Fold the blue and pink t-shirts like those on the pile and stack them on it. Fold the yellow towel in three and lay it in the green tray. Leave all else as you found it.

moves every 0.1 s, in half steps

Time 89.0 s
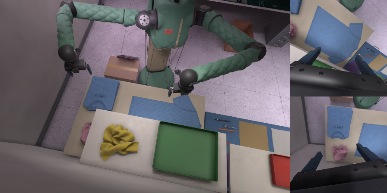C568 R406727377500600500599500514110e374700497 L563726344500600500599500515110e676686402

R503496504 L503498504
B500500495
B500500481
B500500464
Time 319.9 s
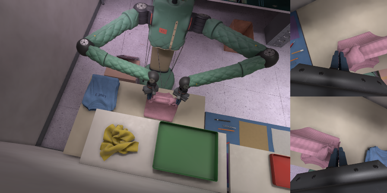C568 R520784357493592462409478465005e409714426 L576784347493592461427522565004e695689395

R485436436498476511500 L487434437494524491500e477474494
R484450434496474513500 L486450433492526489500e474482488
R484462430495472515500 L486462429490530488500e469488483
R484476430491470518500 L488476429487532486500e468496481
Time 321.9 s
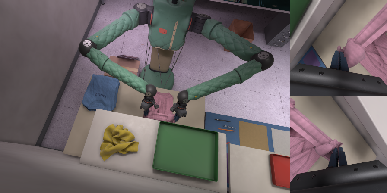C568 R514782324491585448438455436005e415711422 L569782314490585448464546581004e684687389

hold
hold
R497512496498502502500 L500512498
R498526490496500503500 L495526493496500501500
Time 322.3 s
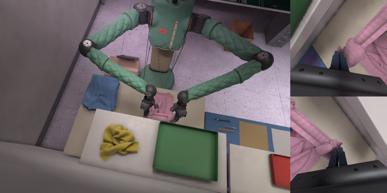C568 R514782324491585448437454437005e415711421 L569782314490585448464546581004e683688389

R500546486494500503500 L492546487494500499500
R500560486492498503500e513540483 L492560487492502499500
R501568492493496505500e519540480 L493566493491504497500
R500566502497494507500e514536485 L498566502493506495500
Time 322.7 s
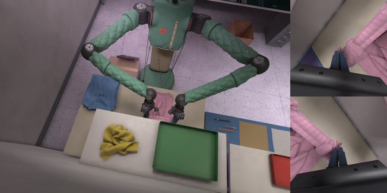C568 R514793320490582444440450438005e417717419 L568793311490582444465550579004e680694385

R504558524503490506500e510532490 L502560524501510492500e478530481
R506550546511488506500e505522495 L508548545510512490500e486514488
R509542561516486507500e502516498 L511540561512514490500e491506493
R510538567516486507500e502516498 L512538567512514490500
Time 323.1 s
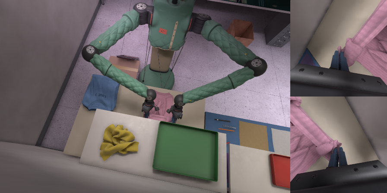C568 R516804327491585448447452430005e417720419 L569804318490585448475548584004e680696384

R509538565513486506500e502516498 L511536565510514488500
R509536563513486506500 L511536563510516488500
R509538563514484508500 L511538565508516488500
R508540568512484508500 L514540567508516488500
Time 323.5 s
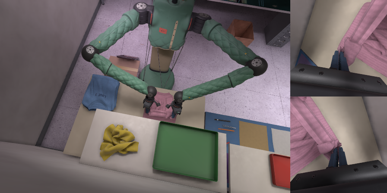C568 R518811340492589455457456421005e416721419 L570811330491589455488544589004e680697384

R508538568512484508500 L515538564508516488500
R507538564509484507500e502512498 L513538563508516490500
R509540561507486507500 L513540561505514491500
R508542559503488506500 L512542559501512494500
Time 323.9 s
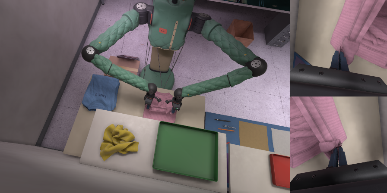C568 R520819352493591460468460414005e415723420 L573819342492591460500540591004e681698384

R508546557503490506500 L512546559499510494500
R505546554503490506500 L512546555499510494500
R504538546501492506500 L510538545499508494500
R502530534501494504500 L508528533501506496500
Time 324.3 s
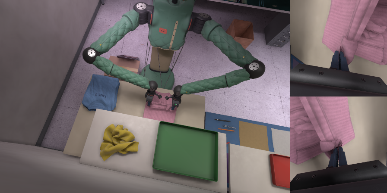C568 R522828361493591460475460412005e416728419 L575828352492591460508541591004e681703383

R500516520 L506516521
L504506511500502498500
hold
hold
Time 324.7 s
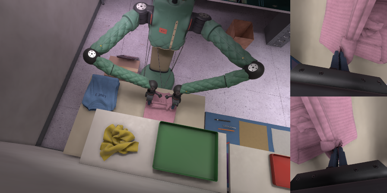C568 R523830363493591460476460412005e416729419 L575830354492591460510541591004e681705383

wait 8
R498508511498500502500e505506495 L501506508
R498518514e507512495 L502516512498500498500e490510492
R499528518496500503500e507522495 L505528517494500499500e492532491
R500534520494500503500e507528495 L506534521494500499500
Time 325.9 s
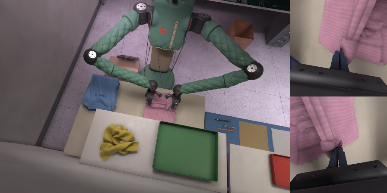C568 R523833365493591459477458412005e416731419 L575833355492591458510542590004e681707382

R500540522492500503500e507532495 L508540521494500501500
R498542523492500503500 L507540519494500501500
R497534519 L507534517494500499500
R498524513496500501500 L504524513496500499500
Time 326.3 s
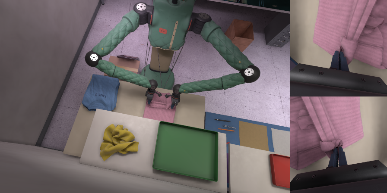C568 R523841368492589455477454414005e417737419 L576840358491589455509546588004e681715381

R497512509 L504514510
hold
hold
hold
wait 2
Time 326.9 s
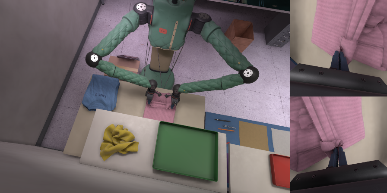C568 R523842369492588454477453415005e417738419 L576842359491588454509547588004e681716381

R497502507500502502529 L503502506500500500530
R497504509 L503504508
R498506511 L504506510
R500508510 L500506512
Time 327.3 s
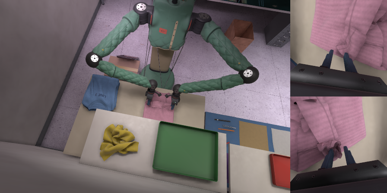C568 R523843370491588454477453415034e417739419 L577843360491588454509547588034e681717381

R500508512 L500506512
R500506512 L500506512
R500504510 L502504510
R500502510 L502502510
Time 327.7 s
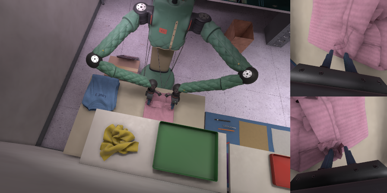C568 R523845371491588454477453415034e417741419 L577845361491588454509547588034e681719381

R500502514 L502500514500498500500
R502502522500502498500 L504502522500496500500
R504502532500504498500e500508500 L506502532500496502500
R505502542499504496500 L509504541500496502500
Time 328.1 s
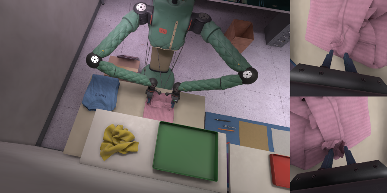C568 R524846376491588454475453415034e417742419 L578846366491588454507547588034e682720382

R506500548500504498500 L510502547500496502500
R506500548502504498500 L508498547500496502500
R506498548502504498500 L508496547502494502500
R506498548502504498500 L510498547502494502500
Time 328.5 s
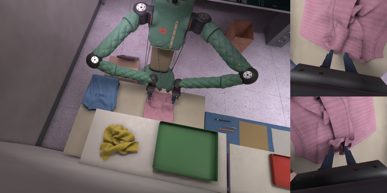C568 R525846386492589455472454416034e416745421 L580846375492589455503546589034e685723383

R506496548502506498500e500508500 L508498547502496502500
R506494548502506498500 L508494547504496501500
R506488544503508495500 L508486543505494503500
R505482540503510493500 L507480539505490503500
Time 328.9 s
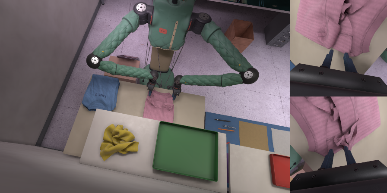C568 R527845395492590457466457416034e415747421 L582844385491590457499543590034e688725384

R503470530505514491500 L505470530505486505500
R499462518505518491500 L503462516507482507500
R499462508503516493500 L501462508505484507500
R499472504501510496500 L501470504505488503500
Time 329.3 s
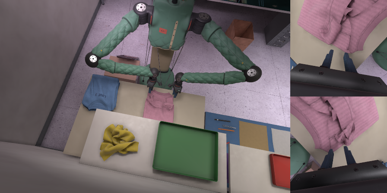C568 R527838398492591460455461420034e413747423 L583838388492591459487540591034e692723387

R500484502 L501484504502494502500
R498492502500502498500
hold
R498498502
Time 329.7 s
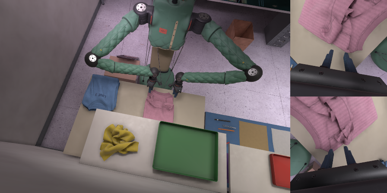C568 R527837398493591460454461420034e412747424 L583837388493591460485539591034e693722387

R500498500500500500512 L498496500500500500512
R499496494502498500500e503486495 L497496494500494502500
R496492487e498482498 L496494489503484506500
R494490479504496501500 L496490478507474507500
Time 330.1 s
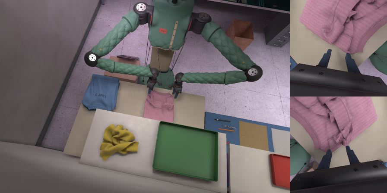C568 R527836396493592461455462419046e412744424 L583836386493592461477537590046e693723388

R493490473508494501500 L495488470510466508500
R494488467508494501500 L494488467508464511500
R492488467508494501500 L494490468508462513500
R493488469508494501500 L494490468508464511500
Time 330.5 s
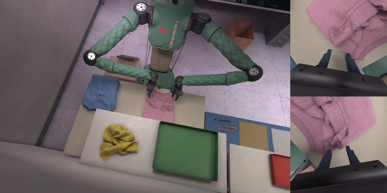C568 R525834389494594467459467415046e412740424 L582834379495594466452528583046e695723389

R493488469508494501500 L493488469510464510500
R492490467506496501500 L493490469510462510500
R494492468506494501500e505484493 L493490469508462513500
R494494468508494499500e509484492 L493492469508462513500
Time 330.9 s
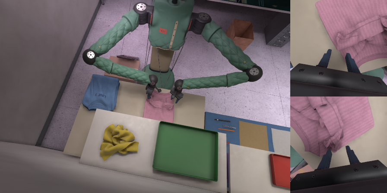C568 R524833382495596472462472412046e412737423 L580833372496596471430518569046e696725389

R493494469508494501500 L492494467508462511500
R493494469506494501500 L493496469508464511500
R493496469506494501500 L493496469508464511500
R493498469508496499500 L493496469508462509500
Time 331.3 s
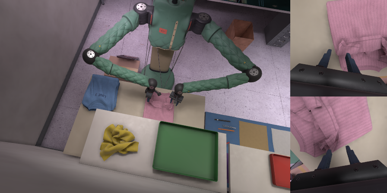C568 R523833375495597477466476409046e413734422 L579833364496597476413508548046e696727389

R493498469508496499500 L493498469507460505500
R493498471506496499500 L493498471507462503500
R495498470506496499500 L493498471507462503500e479506485
R495500470508498499500 L494498468507462505500
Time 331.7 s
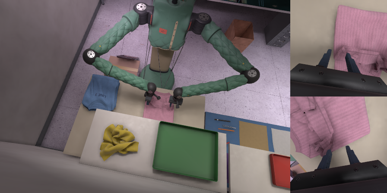C568 R522833368497598482468482407046e413733421 L578833358499598481403503523046e694729388

R493500471508498499500 L494500468507462505500
R493500469506496499500e516496487 L495500470507462505500
R493500471506496499500e516498487 L493500471507460503500
R495500470506496499500 L493500471507460503500
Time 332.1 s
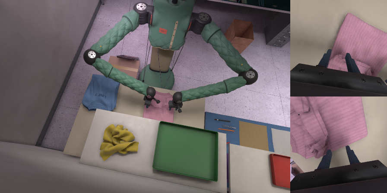C568 R521834361498599487470487405046e415732420 L577834351501599486400500495046e691731386

R493502471506496499500 L493502471507462505500
R493502469506496499500 L493500469507462505500
R493502471508496499500 L493502471507462503500
R493502469508496499500 L493502471507460503500
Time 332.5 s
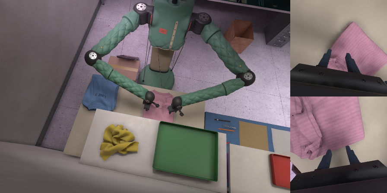C568 R519835355499600492473492404046e417733418 L576835344501600491406498467046e688734385

R494502468506498499500 L493502469507460505500
R495502470506498499500 L493502469507460505500e473514486
R493502471506496501500 L491502471507462503500
R493504469508496499500 L491502469506462501500
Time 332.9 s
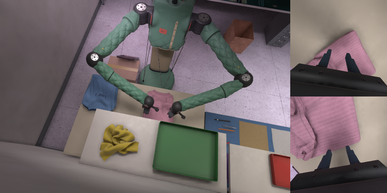C568 R518836348499600497475497403046e420734416 L574836338500600497419498442046e685736383

R494506468508496499500 L493506471508462499500
R493510469508496499500 L495510470508462497500
R493510469508496499500 L495512470508462497500
R493512469508498499500 L495512470508460497500
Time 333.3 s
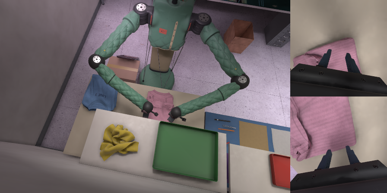C568 R517838341500600504478504403046e424737414 L573838331502600503438504422046e680739381

R494514467508496499500 L491514469507460495500e452518480
R494518467508496497500 L493516471507462495500
R492520467508496497500 L493518471506462497500
R493520469508496499500 L493520471506462497500
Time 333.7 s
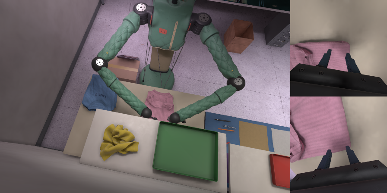C568 R516843333502600510480510402046e428741411 L572843324503600509462510408046e674742378

R494518468508496499500 L493518471508462497500
R496516474506498499500 L494514477506468497500
R497510480504498499500 L495512485504478497500
R496502490 L497504492502488498500
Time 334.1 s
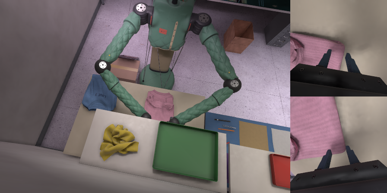C568 R515846328502599514482514403046e433745408 L571846319503599514481514403046e670745377

hold
hold
hold
R498504502e517510491 L500502502e481508495
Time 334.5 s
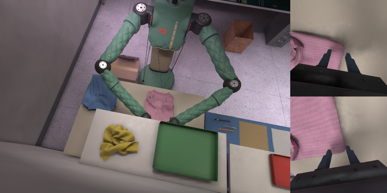C568 R515846328502599514482514403046e433745408 L571846319503599514482514403046e669746377

R498510502 L500508502e481510495
R498518502 L501516504e481516495
R499522504 L499522506
R499526504 L499526504
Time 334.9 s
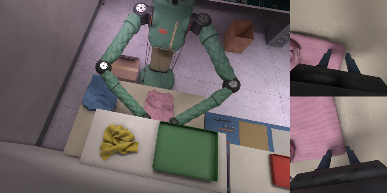C568 R515850328502599514482514403046e434746408 L571850320503599514482514403046e668747377

R498524502 L500524502
R499526504 L500526502
R501524504 L501524504
R500520502 L499520504
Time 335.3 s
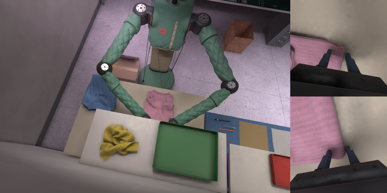C568 R515856328502599514483514403046e435749408 L571856320503599514482514403046e667750377

R498514502 L500512502
R498508502 L500506502
R498506502 L500504502
hold
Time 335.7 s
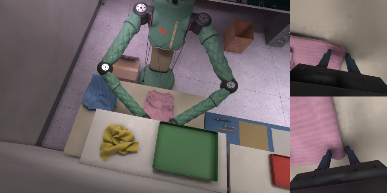C568 R515857328502599514483514403046e436750408 L571857320503599514482514403046e666751377

hold
R498506502500502500460 L498504502500500500460
R498506502500502500460 L498504502500500500460
R498506502500500500460 L500504502500500500460
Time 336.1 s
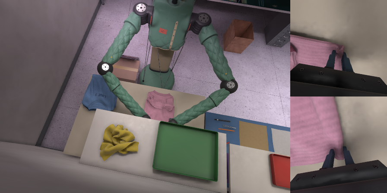C568 R515857328503599514482515403018e436751408 L571857320503599514482515403010e666751377

R498506502498500500490
R497510505498500500495
R497510505500500500491
R497508505500500500491
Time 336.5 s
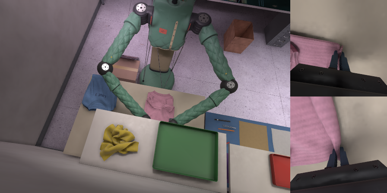C568 R515856328503599514482514403011e436751408 L571857320503599514482515403008e666751377

R497508505500500500495
R497508505500500502495
hold
hold
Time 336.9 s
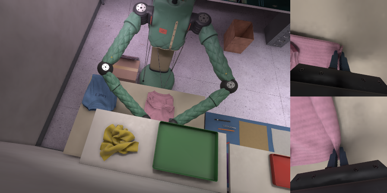C568 R515856328502599514482515403008e436751407 L571857320503599515482515403008e666751377

R497508505498500500500
hold
hold
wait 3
R497492509498500500500 L501490506496500501500
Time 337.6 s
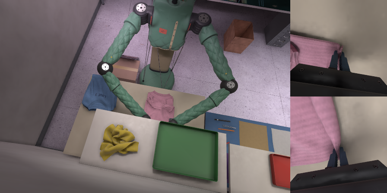C568 R515856328503599514482514403008e436751408 L571857320503599515482515403008e666751377

R500472514494500501500 L502472510494500501500e504486499
R502446522492500501500 L502444514490500502500
R503424530490500502500 L501420518490500502500
R504412534488500502500 L503412526490500502500
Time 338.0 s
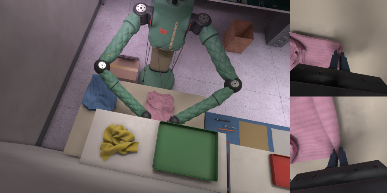C568 R515848331502600509482509402008e430744410 L571848321502600509482509402007e672745378

R504412534488500502500e479452508 L505412530490500502500e521462504
R504416534490500502500 L506416532490500502500e526460508
R506420533490500502500 L506418532490498502500e524464508
R506420533490500502500 L506422533490498502500e522470508
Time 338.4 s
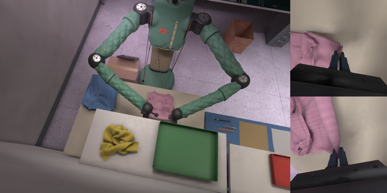C568 R516831338500600501482501402008e423732413 L573830328500600501482501402007e681735381

R506418532492500501500 L504418534490500502500e520468509
R503414528492500501500 L504414532492500501500e522466510
R503414526492500501500 L503412526492500501500e516468507
R502414524 L504412524494500501500e512468508
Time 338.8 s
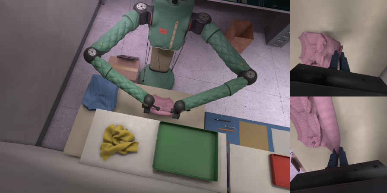C568 R517814344499600494482494402008e419722417 L574814334499600495482495402007e688727384

R502412522496502501500 L502412522496500501500
R501412520496500501500 L501414520496500501500
R501412518496500501500 L501412518
R500412514 L500412514496500501500e501464504
